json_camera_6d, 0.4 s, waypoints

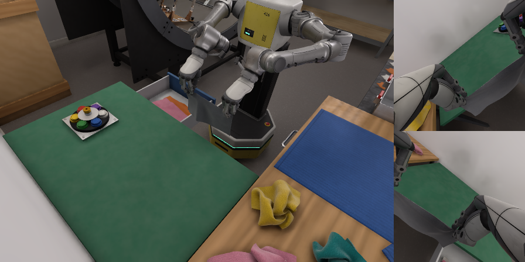R -29 -170 1010, -7 71 71, -64 51 -58, 0, tips 16 36 134, 25 49 134, 6 49 134, -11 47 60. L 122 -72 926, -7 71 71, 69 -48 54, 0, tips 17 -39 135, 26 -53 135, 7 -53 135, -11 -46 60. Base. Camera 1593, 6 -70 -71
{"right": {"position": [-0.029, -0.170, 1.010], "rotation": [0.768, 0.489, -0.413, -0.636, 0.513, -0.576], "gripper": 0.000, "thumb": [0.016, 0.036, 0.134], "index": [0.025, 0.049, 0.134], "middle": [0.006, 0.049, 0.134], "ring": [-0.011, 0.047, 0.060]}, "left": {"position": [0.122, -0.072, 0.926], "rotation": [-0.720, -0.524, 0.454, 0.690, -0.477, 0.544], "gripper": 0.000, "thumb": [0.017, -0.039, 0.135], "index": [0.026, -0.053, 0.135], "middle": [0.007, -0.053, 0.135], "ring": [-0.011, -0.046, 0.060]}, "base": [0.000, 0.000, 0.000]}

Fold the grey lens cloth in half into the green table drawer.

{"right": {"position": [-0.030, -0.171, 1.011], "rotation": [0.768, 0.489, -0.413, -0.636, 0.513, -0.576], "gripper": 0.000, "thumb": [0.017, 0.048, 0.130], "index": [0.024, 0.045, 0.132], "middle": [0.006, 0.044, 0.132], "ring": [-0.011, 0.047, 0.060]}, "left": {"position": [0.122, -0.073, 0.928], "rotation": [-0.720, -0.525, 0.455, 0.691, -0.476, 0.544], "gripper": 0.000, "thumb": [0.018, -0.057, 0.129], "index": [0.023, -0.045, 0.132], "middle": [0.006, -0.047, 0.132], "ring": [-0.011, -0.045, 0.061]}, "base": [0.000, 0.000, 0.000]}
